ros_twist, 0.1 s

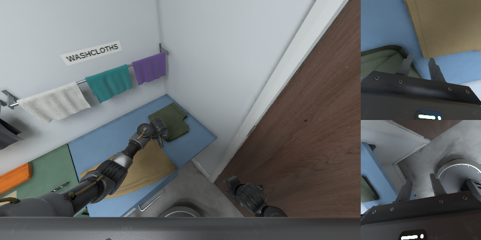R 288 -247 891, 37 3 -93, -84 -42 -35, 46. L 585 150 866, 22 16 -96, -10 99 14, 42. Base. Head 0 50. Camera 127 0 1621, 64 0 -77, 0 -100 0

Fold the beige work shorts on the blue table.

right_twist: {linear: {x: 0.000, y: 0.000, z: 0.000}, angular: {x: 0.00, y: 0.00, z: 0.00}}
right_gripper: {position: 0.046}
left_twist: {linear: {x: 0.016, y: 0.034, z: 0.010}, angular: {x: 0.06, y: 0.01, z: 0.69}}
left_gripper: {position: 0.042}
cmd_vel: {linear: {x: 0.000, y: 0.000}, angular: {z: 0.00}}
head: {pan: 0.00, tilt: 0.00}
